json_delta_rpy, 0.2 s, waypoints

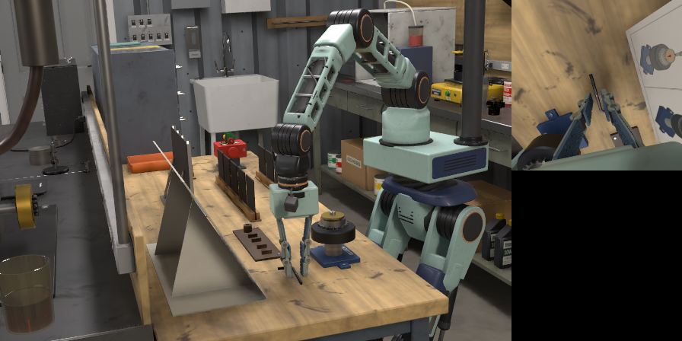R 569 256 861, 0 0 -100, 94 -35 0, 21. Base. Camera 1286 1398 1419, -47 -85 -24, -87 49 -5

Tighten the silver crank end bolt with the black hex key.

{"arm": {"position": {"x": 1.0, "y": -0.3, "z": -4.0}, "rotation": {"roll": -0.1, "pitch": 0.0, "yaw": 0.0}, "grip": 0.00}, "base": {"forward": 0.0, "left": 0.2, "turn_left": 0.0}}
